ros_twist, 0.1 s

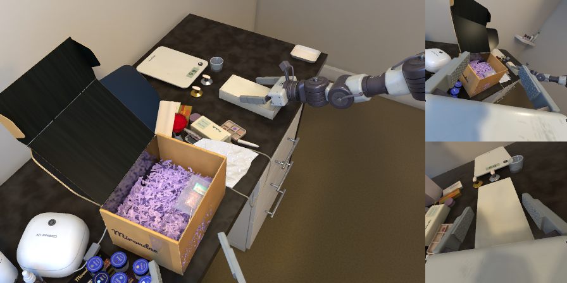R 652 -541 47, 92 -4 -38, -6 -100 -5, 104. L 460 161 326, 72 -69 -7, -66 -72 21, 104. Camera 308 371 890, 31 -58 -75, -88 -48 0

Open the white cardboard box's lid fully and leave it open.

right_twist: {linear: {x: 0.003, y: -0.004, z: -0.018}, angular: {x: 0.00, y: 0.00, z: 0.00}}
right_gripper: {position: 0.104}
left_twist: {linear: {x: 0.000, y: 0.000, z: 0.000}, angular: {x: 0.00, y: 0.00, z: 0.00}}
left_gripper: {position: 0.104}
